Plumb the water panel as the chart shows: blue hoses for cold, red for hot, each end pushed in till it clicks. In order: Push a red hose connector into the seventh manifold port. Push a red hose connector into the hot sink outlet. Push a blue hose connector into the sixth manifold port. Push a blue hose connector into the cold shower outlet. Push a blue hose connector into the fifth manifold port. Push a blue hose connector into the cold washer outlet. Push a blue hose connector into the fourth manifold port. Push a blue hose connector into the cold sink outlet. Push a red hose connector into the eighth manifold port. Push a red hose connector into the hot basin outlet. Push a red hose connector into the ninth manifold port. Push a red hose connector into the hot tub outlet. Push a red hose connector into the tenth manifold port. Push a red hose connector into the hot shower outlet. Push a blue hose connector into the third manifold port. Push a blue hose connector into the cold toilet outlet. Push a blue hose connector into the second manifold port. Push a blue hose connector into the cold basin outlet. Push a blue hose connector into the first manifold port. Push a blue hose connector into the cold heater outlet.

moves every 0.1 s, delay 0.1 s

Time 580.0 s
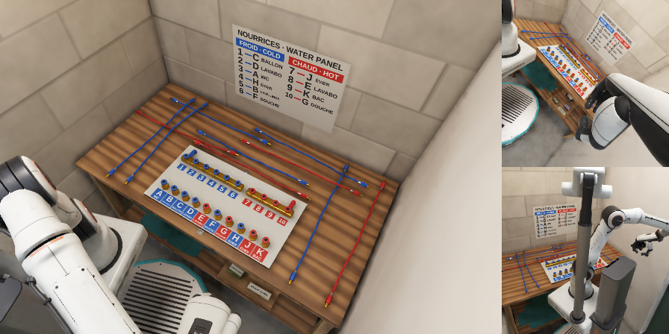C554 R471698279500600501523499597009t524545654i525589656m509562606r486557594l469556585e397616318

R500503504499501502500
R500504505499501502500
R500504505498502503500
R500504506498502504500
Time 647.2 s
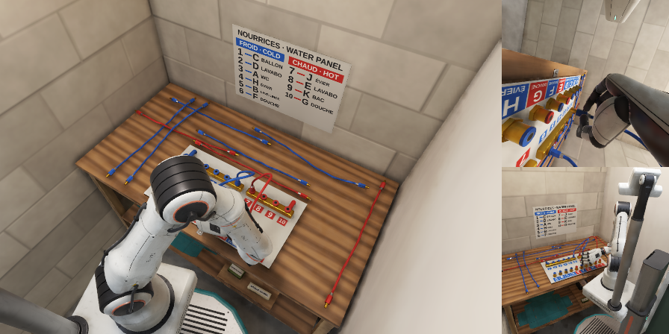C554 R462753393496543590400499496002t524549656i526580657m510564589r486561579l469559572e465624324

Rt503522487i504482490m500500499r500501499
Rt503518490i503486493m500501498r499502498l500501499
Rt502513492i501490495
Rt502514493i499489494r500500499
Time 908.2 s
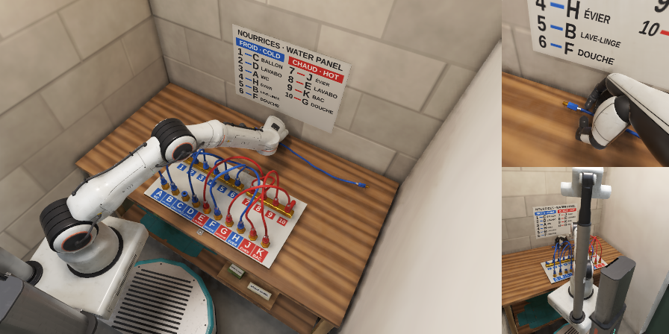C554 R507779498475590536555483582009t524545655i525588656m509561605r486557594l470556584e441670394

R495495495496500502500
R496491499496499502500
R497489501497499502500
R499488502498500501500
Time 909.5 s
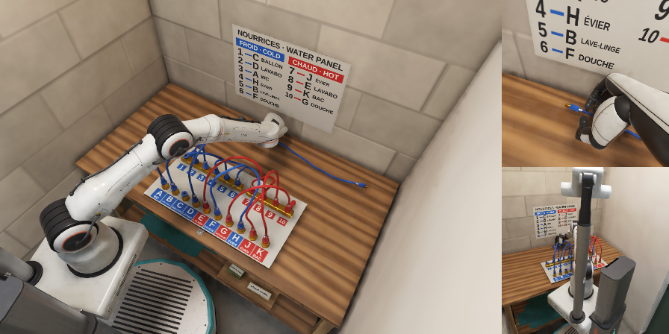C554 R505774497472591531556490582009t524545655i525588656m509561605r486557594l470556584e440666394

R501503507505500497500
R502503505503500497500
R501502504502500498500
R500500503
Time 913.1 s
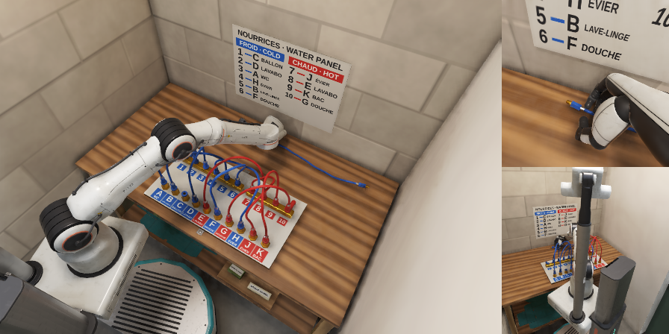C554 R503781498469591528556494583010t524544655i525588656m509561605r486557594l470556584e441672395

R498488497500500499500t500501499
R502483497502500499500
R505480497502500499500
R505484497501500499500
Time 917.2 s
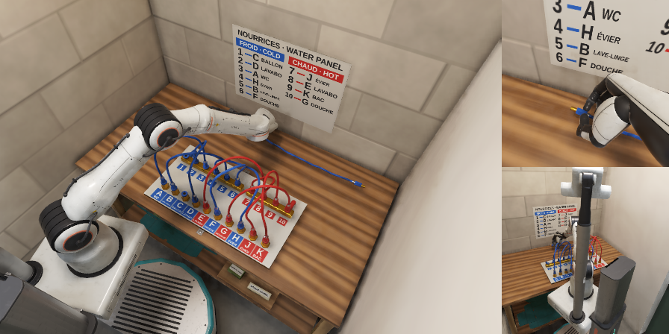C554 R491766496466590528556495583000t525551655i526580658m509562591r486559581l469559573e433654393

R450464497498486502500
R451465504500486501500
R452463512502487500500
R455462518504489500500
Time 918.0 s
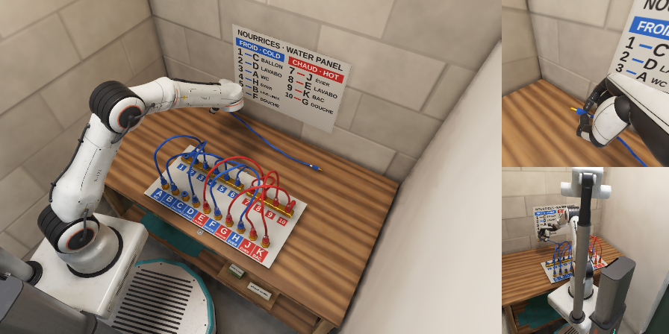C554 R453734503459589521526489596000t525551655i526580658m509563590r485560580l469560572e415634389

R470458531511497501500
R472457530512498501500
R472455531513499501500
R474455530513500502500
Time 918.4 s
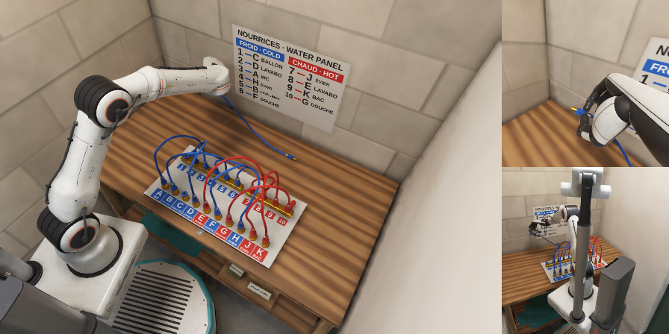C554 R439716517458585532521475594000t525551655i526580658m509563590r485560580l469560572e408630389

R475455529514501503500
R477454528514501503500
R478453526514502502500
R478452524515503503500
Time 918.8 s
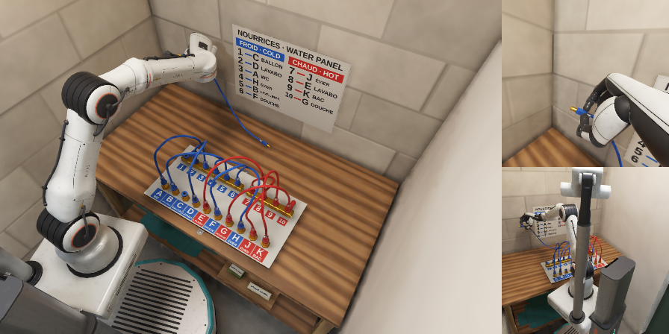C554 R428696531455576548523458588000t525551655i526580658m509563590r485560580l469560572e403628389

R478451523516504503500
R481452520516506503500
R484456516516508503500
R487462512514509502500
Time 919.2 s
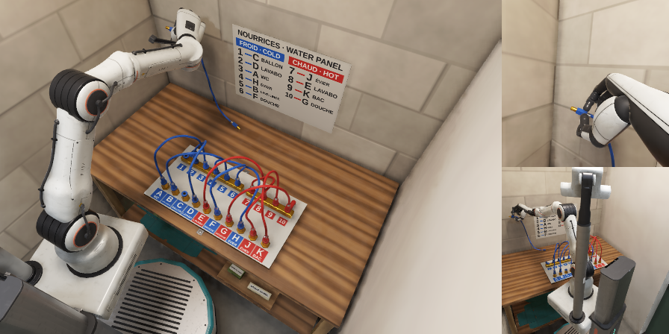C554 R418674543456561566529441575000t525551655i526580658m509563590r485560580l469560572e397625388

R489470509512509501500
R493480505509508501500
R496489501506506500500
R499495499503504500500
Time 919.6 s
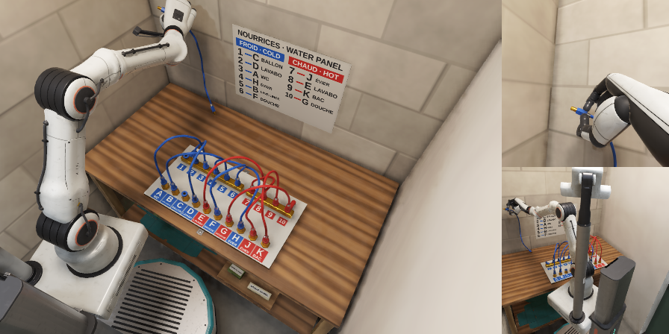C554 R414660548464548580539430559000t525551655i526580658m509563590r485560580l469560572e392622386

R500498499
hold
hold
hold
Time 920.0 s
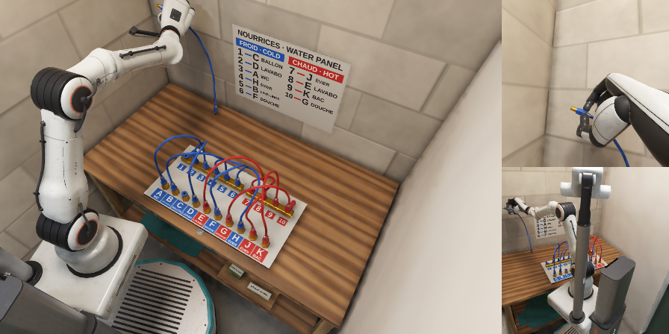C554 R414659548467546583541428556000t525551655i526580658m509563590r485560580l469560572e391622386

hold
hold
R501499498
hold
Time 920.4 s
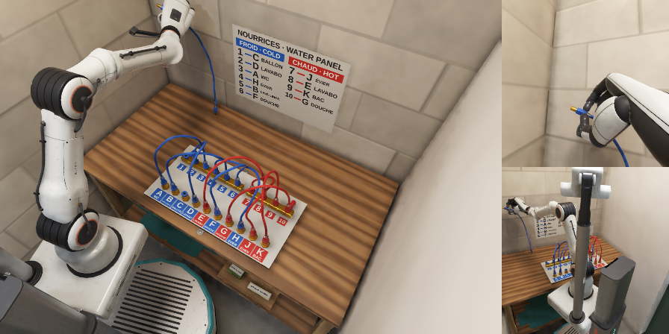C554 R414659548467546583541428556000t525551655i526580658m509563590r485560580l469560572e391622386

hold
hold
hold
B497506500
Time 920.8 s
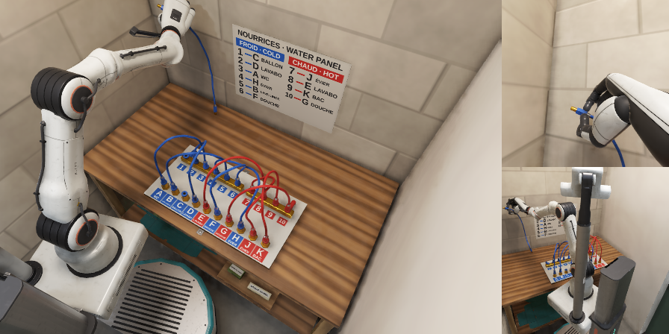C554 R414659548467546583541428556000t525551655i526580658m509563590r485560580l469560572e391622386

B492517500
B485531500
R496498498 B480543500
B476549499
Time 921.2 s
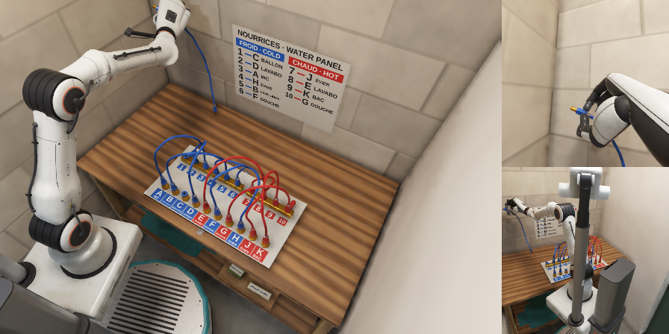C554 R408659547466546582541429556000t525551655i526580658m509563590r485560580l469560572e383622384

B476549499
B478546500
B481540500
B487527500
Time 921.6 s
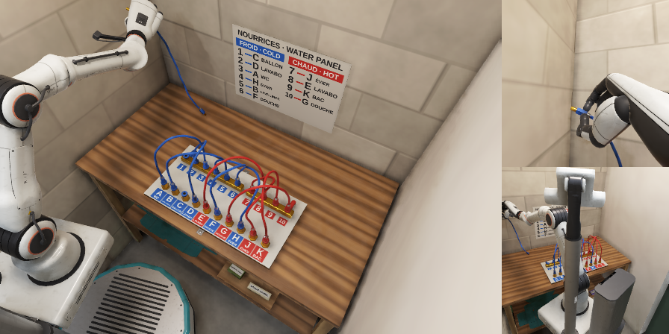C554 R384659541467546583542428556000t525551655i526580658m509563590r485560580l469560572e360622379

B494513500
hold
hold
Rt502523488i505476484m500501499r500501499
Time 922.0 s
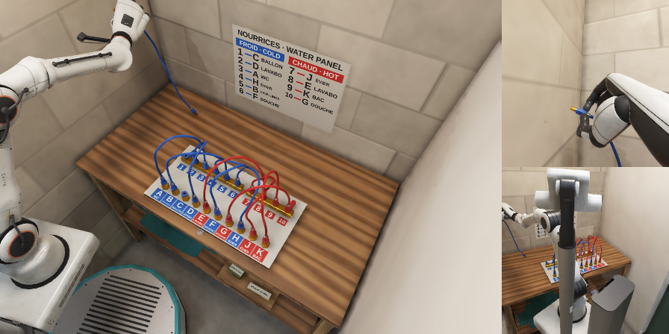C554 R376659540467546583542428556000t525551655i526580658m509563590r485560580l469560572e352622377

hold
hold
hold
hold
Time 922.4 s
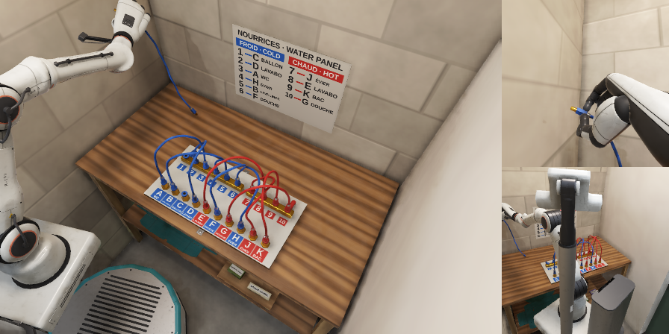C554 R376659540467546583541428556000t525551655i526580658m509564589r486561580l469560572e352622377

hold
R500501497500502499500
R499504495500504498500
R499511492500507496500
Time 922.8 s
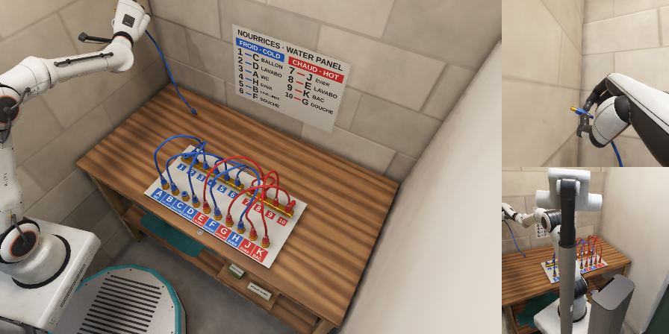C554 R376660540468546583542428556000t525551655i526580658m509564589r486561579l469560572e352622377

R500520488498509493500
R501531482495511490500
R501541477493512488500
R501548473491512487500
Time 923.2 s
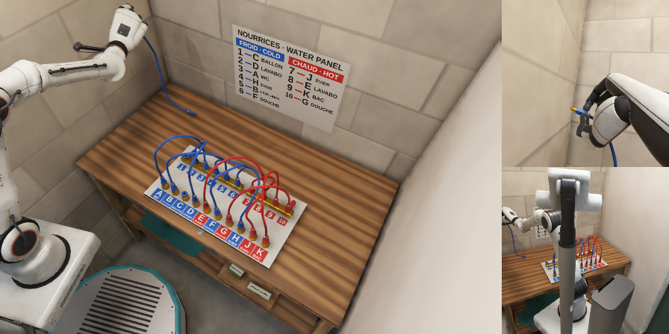C554 R377669535484551585542426552000t525551655i526580658m509564589r486561579l469560572e349619374

R502550472489510486500
R502552469487508485500
R502551468486506485500
R502551466485505484500
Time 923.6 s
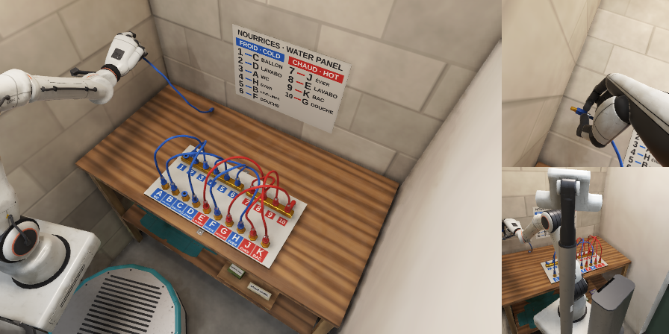C554 R380691522509563577534426557000t525551655i526580658m509564589r486561579l469560572e345617370

R503548466485505484500
R504549463483504483500
R505547462483503482500
R507545461482503481500
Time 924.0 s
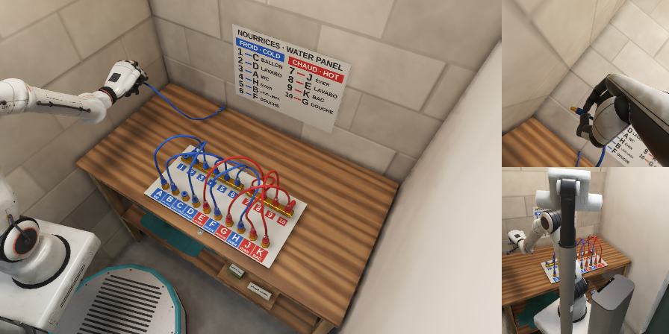C554 R383714506531573560521433571000t525551655i526580658m509564589r486561579l469560572e344617370

R509544460481503481500
R513543460480504479500
R518540462479504477500
R525536463478506476500
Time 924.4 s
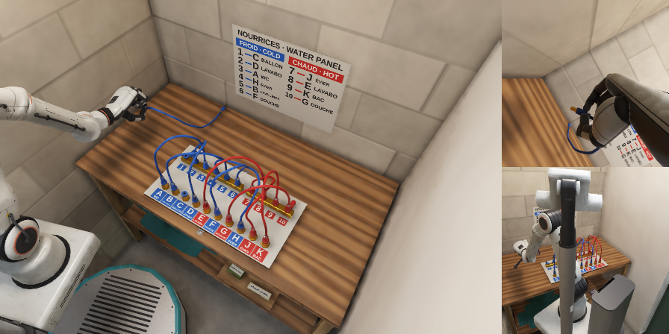C554 R389733488556573539507449586000t525551655i526580658m509564589r486561579l469560572e343618373

R532530466478508477500
R540523469479512479500
R545516472481515481500
R545511474484516485500
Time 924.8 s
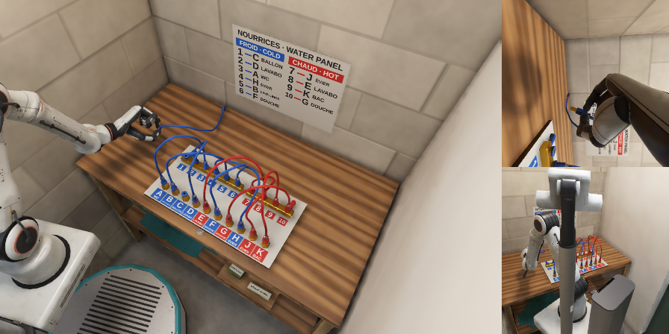C554 R404746472582557510505477597000t525551655i526580658m509564589r486561579l469560572e344623382

R543508477488516489500
R535506481492513493500
R525506486495509496500
R515506491497505498500
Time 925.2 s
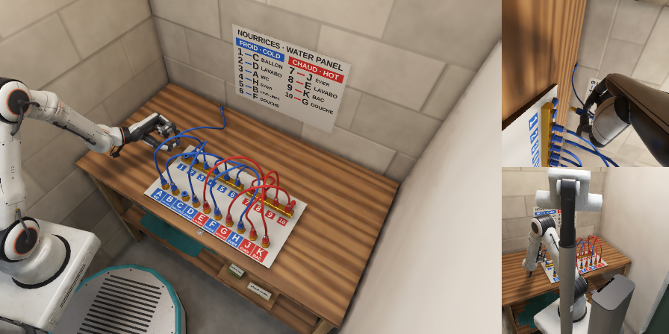C554 R423750461589542482523493597000t525551655i526580658m509564589r486561579l469560572e349630391

R507505497
R503502499
R501500499
hold
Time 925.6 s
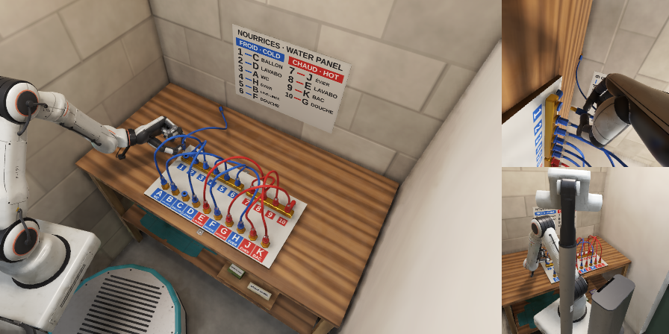C554 R427752459589540477527495596000t525551655i526580658m509564589r486561579l469560572e351633393

hold
hold
hold
R500499500
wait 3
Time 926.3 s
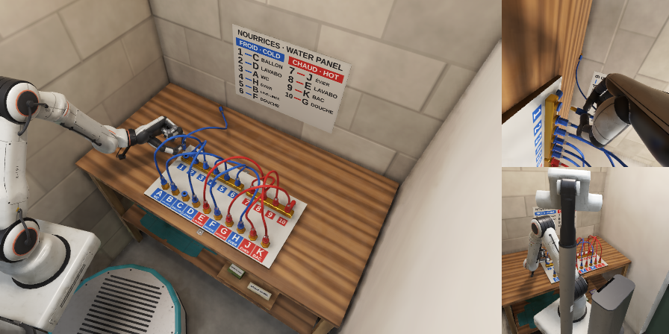C554 R427752459589540477527495596000t525551655i526580658m509564589r486561579l469560572e351633393

R500502499499500498500
R499506499498500495500
R499510499496500493500
R499512498496500492500
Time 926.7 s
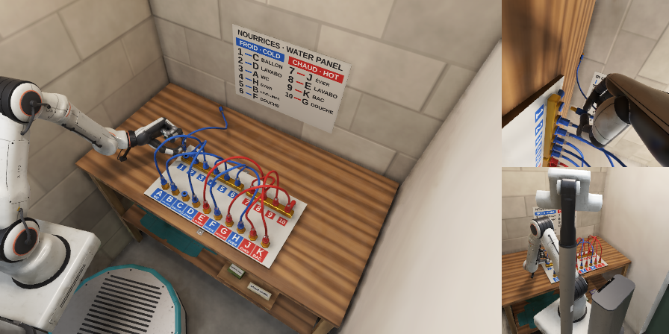C554 R427754459591535476527496596000t525551655i526580658m509564589r486561579l469560572e351635395

R499513498497500495500
R499511499498500497500
R500507500
R500505499
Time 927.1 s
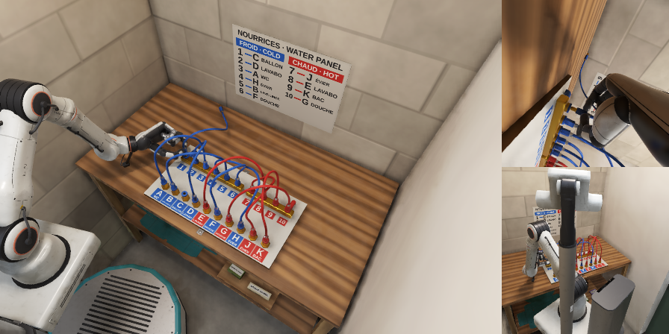C554 R427759459593527474527498596000t524551655i526580658m509564589r486561579l469560572e351642402

hold
hold
hold
R500503500502500501500
R499505500505500502500
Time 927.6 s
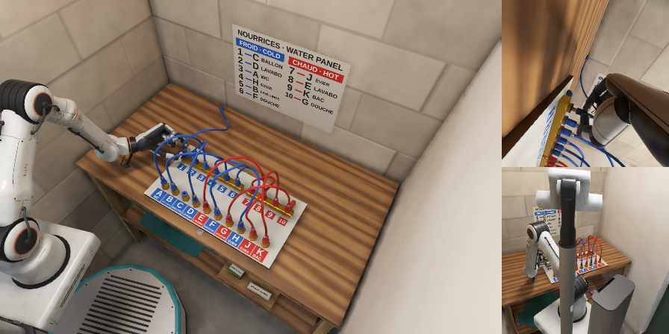C554 R427759458593527474527499596000t524551655i526580658m509564589r486561579l469560572e351643402

R499508499508500502500
R500509499510500500500
R500511500508500500500
R500513500505500500500
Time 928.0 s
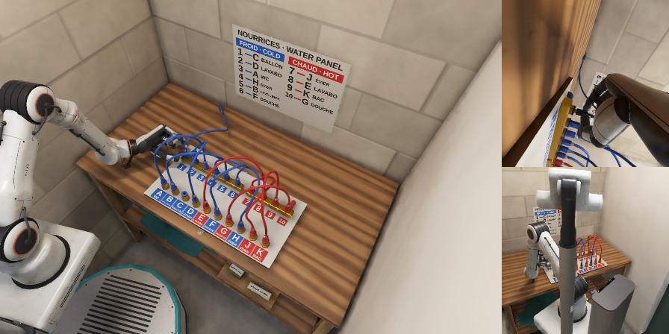C554 R427762458592531477527489596000t522551655i526580658m509564589r486561579l469560572e352644404

hold
R500506500500500501500
R500501500495500502500
R500497501492500503500
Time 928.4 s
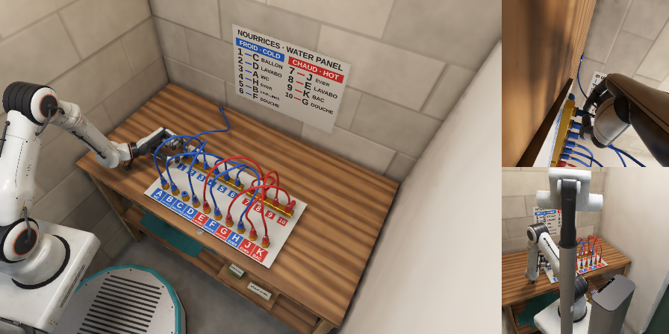C554 R427763458592532478527486595000t519551655i526580658m509564589r486561579l469560572e352646405

R499496501494500502500
hold
hold
Rt504518491i503483489
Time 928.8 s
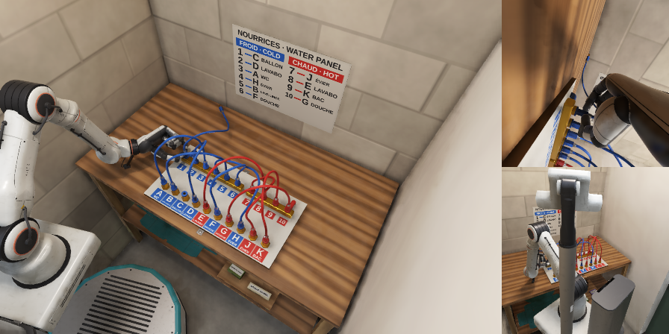C554 R427763458591532476527495596000t521551655i526579658m509564589r486561579l469560572e352644403

R499498500t502506497i501494497
Rt500499500i500501500
R498499501t500498500
R497497501t500498500i500502500
R495495501t500498500i500503500
R491492503501500502500t500495500i499507500m500499502r500499502l500499502
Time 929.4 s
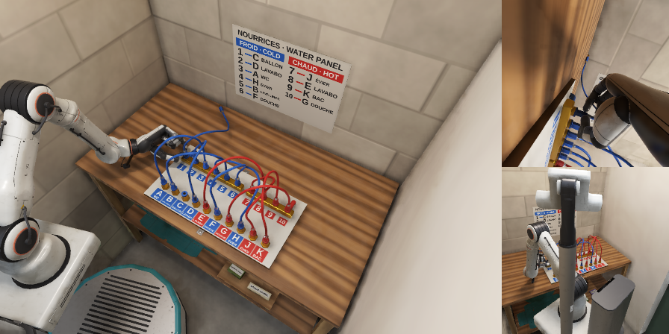C554 R426763459592532476527494596003t521548656i527581658m509564589r486561579l469560572e351643403

R488490506502501503500t502495499i499508499m500499508r500496505
R488489514506504507500t502498499i498505499m500499508r500498508l501497507
R490491523510506511500t502500499i499502499m499500509r500499505l501499504
R500492531515508515500m499499508r500500503l501498507
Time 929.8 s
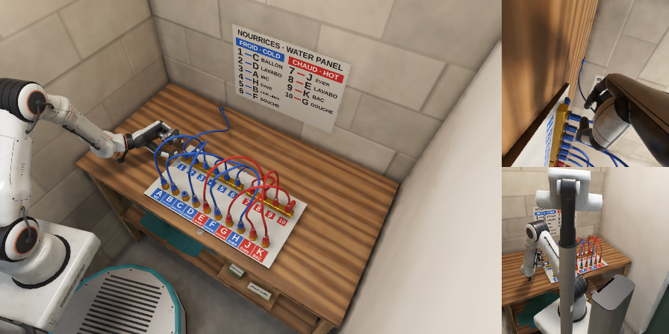C554 R421759463589539475530492595011t523544655i525589657m509563596r486557585l469558576e348640401

R510495536519511519500m500498506r500500503l501499506
R523494538522513521500i500499500m500499504r500500503l501498504
R531492537523513521500r500500503l501500502
R537491536524514520500r500500503l500500501
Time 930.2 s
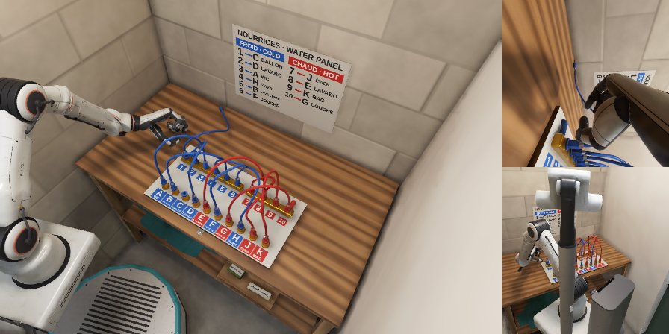C554 R424759478571566476549479585010t524544654i525589657m509561604r486558590l470555583e351639400

R538493535525514519500r500500503
R539496536526513518500
R539501537527513517500
R537507536527513516500
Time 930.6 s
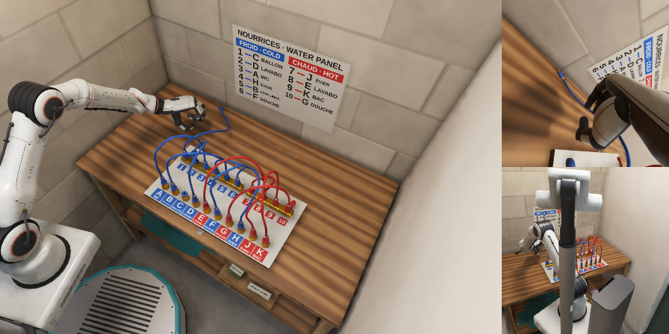C554 R438758496542590491573472562010t524544654i525589657m509561605r486557593l469555584e361644401

R535511536528513515500
R533514534528513515500
R531515532528512515500
R527515529526511514500
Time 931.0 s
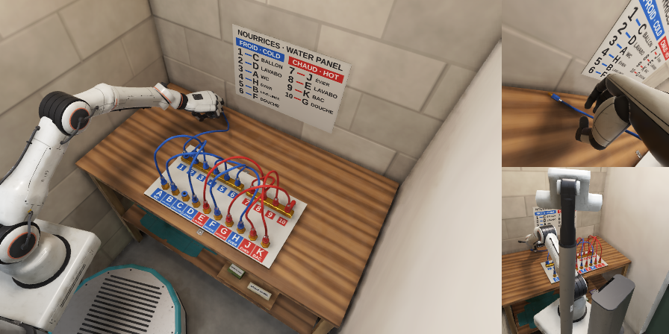C554 R451763514519596521590474534010t524544654i525589657m509561605r486557593l469555584e371657405

R520514525522509511500
R514513522517507508500
R508512517511505505500
R503508510506503502500
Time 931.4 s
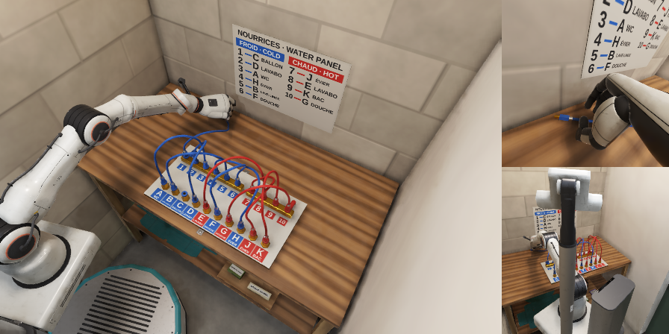C554 R459769528506587548598485515010t524544654i525589657m509561605r486557593l469555584e378672408

R500506505
R499503502
hold
hold
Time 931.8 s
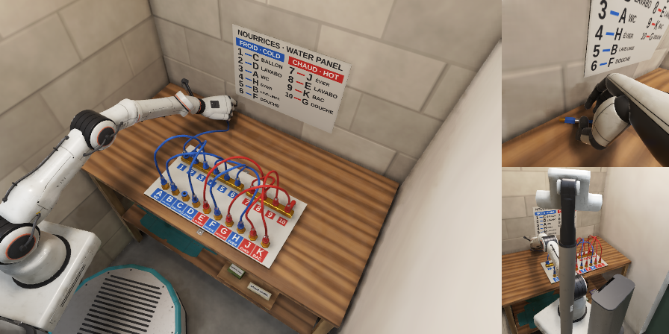C554 R460772532505585552598487512010t524544654i525589657m509561605r486557593l469555584e379677409

hold
R499501502
R497504505
R495509509
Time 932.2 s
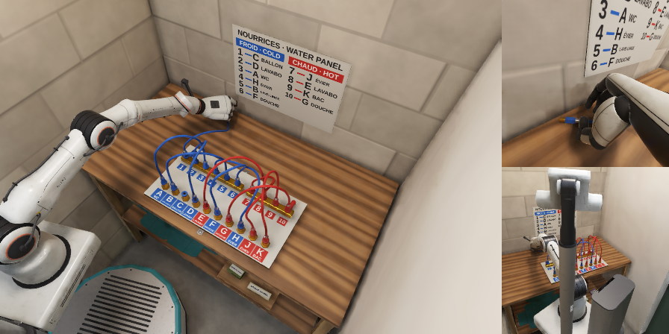C554 R460772532506585552598486511010t524544654i525589657m509561605r486557593l469555584e379678410

R494512512
R494513512
R496511509
R498508505
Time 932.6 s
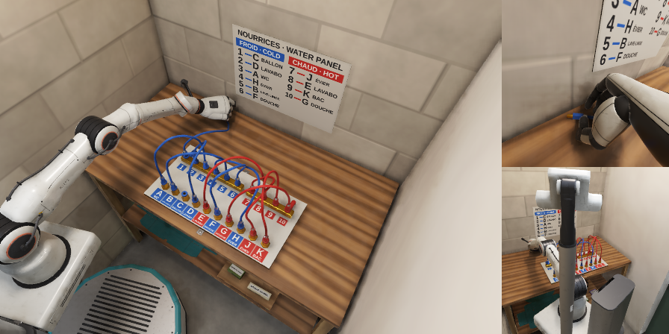C554 R457777537505585552598487512010t524544654i525589657m509561605r486557593l469555584e378687412

R498505502
R498502501500500500500
R499499500
hold
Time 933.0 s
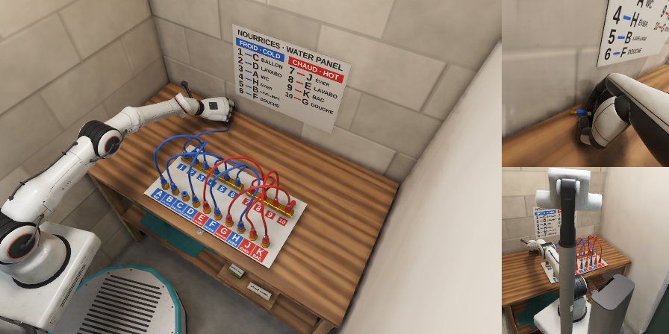C554 R457780539505585552598487512010t524544654i525589657m509561605r486557593l469555584e377692413

hold
hold
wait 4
R498498498501500500500t501505501i501495500
R498498498502500500500
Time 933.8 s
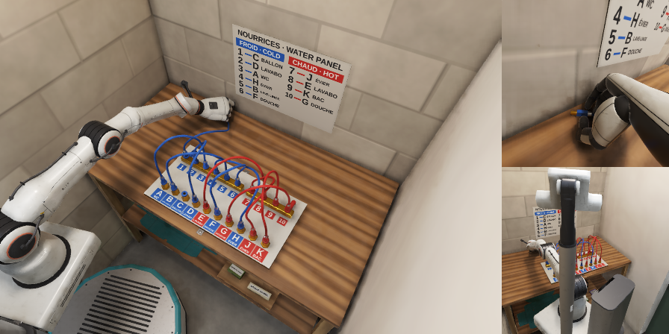C554 R457780539505585552598487512010t524544654i525589657m509561605r486557593l469555584e377692413

R499498498t500504500i500494500
Rt500503500i500494500
Ri500500499
Rt500498500i500498499
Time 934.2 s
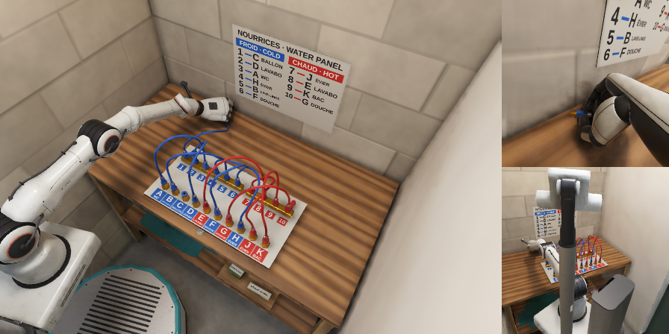C554 R456780539505584553598487511002t524549655i525583658m509561605r486557593l469555584e377690413

Rt501507496i502490495m500500498r500500498l501500499
Rt502516491i503482491m500500496r500500496l501501496
Rt503523488i505477487m500500495r500500496
Rm500500495r500500496l501501496
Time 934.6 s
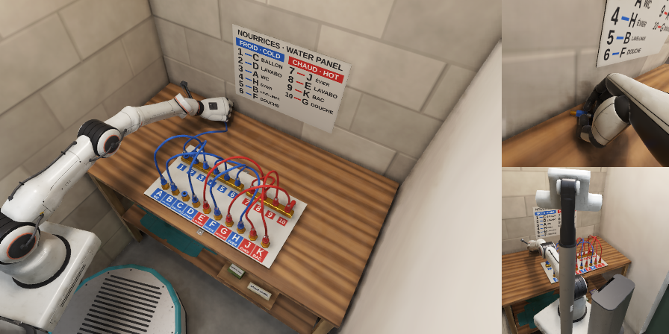C554 R456780539505584553598487511000t525550654i526580656m509561602r486557591l470556583e377690413

Rt502519490i504481490m500500496r500500496l501501497
Rt501515492i503486492m500500496r500501496l501501497
Rt501513493i503488493m500500496r500501496l500501497
R499497499t501516492i503486492m500500496r500501496l500501497
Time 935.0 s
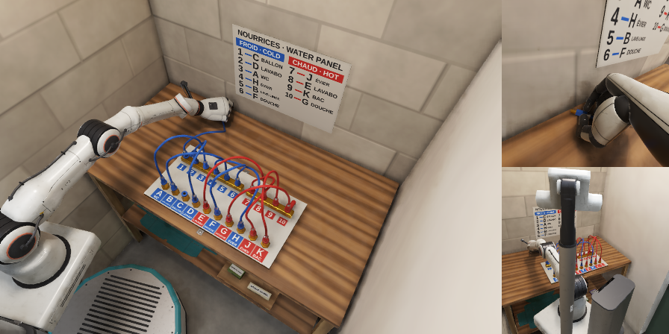C554 R457780539505584553598487511000t525549655i526580657m509561597r486558586l470557578e377690413

R499494499t501513494i502488494m500500496r499501496l500501497
R497489497500500499500t500511495i501490495m500501496r499501496l500501497
R494486495498500498500r499501497l500501497
R491484492497499496500t500512494i501489494m500502498r500502498
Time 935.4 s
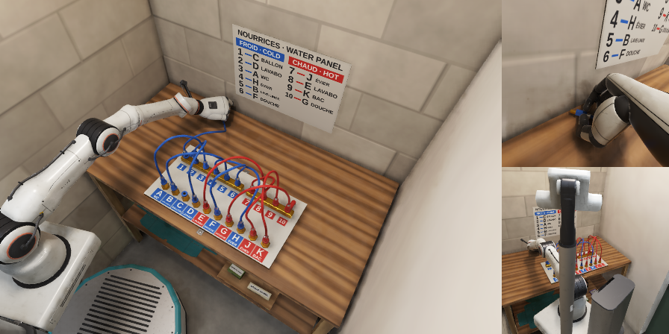C554 R456778538506584553598486511000t525549655i527580657m509562591r486559581l469559574e377687413

R487485488496499494500t501514493i502487493
R485485484496498492500t501512494i502489494m500501499r500502499
R485483482498497491500t502514493i503486492
R485481483500496492500t502517491i503484490
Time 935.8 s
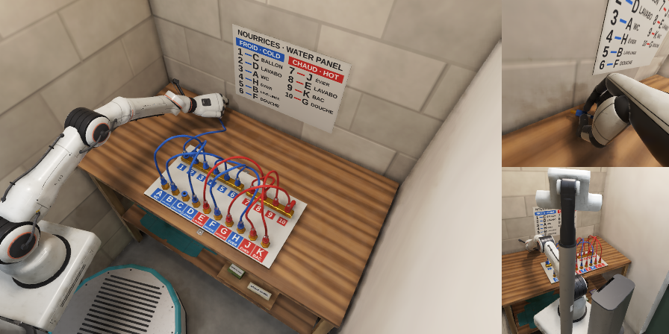C554 R452772533513586549596478514001t525549655i526580657m509564589r486561579l469559572e373675412

R484478485502494493500t502519490i504482489
R483476487504492494500t502521489i504480488
R482475489505491496500t503523487i505478486
R479475492505489497500
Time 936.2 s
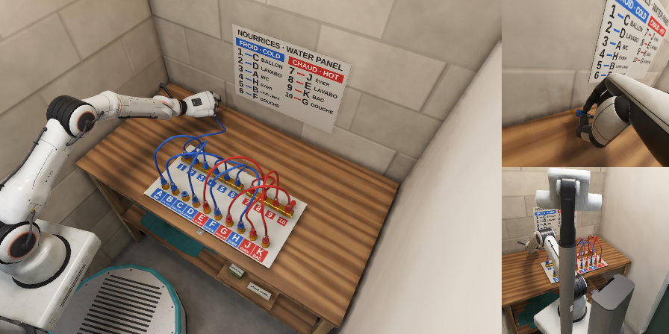C554 R445762527519582554591466521001t525549655i526580657m509564589r486561579l469559572e370660407

R475475493505487498500
R471476493504485499500
R467476493504484499500
R464475493503482499500
